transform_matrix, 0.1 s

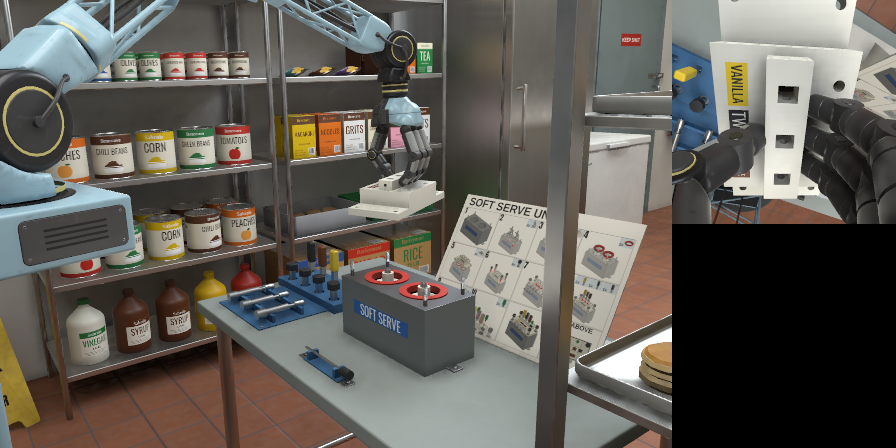R 870 -43 314, 1 -4 -100, 22 -98 4, 28, tips 0 -26 176, 30 25 178, 0 25 178, -30 25 179. Base. Camera -203 -892 527, 69 68 -23, 70 -72 -3
matrix: 0.976 0.216 0.010 0.870 0.216 -0.976 -0.036 -0.043 0.002 0.037 -0.999 0.314; gripper: 0.028; thumb: 0.000 -0.026 0.176; index: 0.030 0.025 0.178; middle: 0.000 0.025 0.178; ring: -0.030 0.025 0.179
base: 0.000 0.000 0.000

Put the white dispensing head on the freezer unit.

matrix: 0.927 0.374 0.016 0.847 0.374 -0.927 -0.035 -0.062 0.001 0.038 -0.999 0.315; gripper: 0.013; thumb: 0.000 0.002 0.164; index: 0.030 0.010 0.173; middle: 0.000 0.008 0.173; ring: -0.030 0.007 0.173
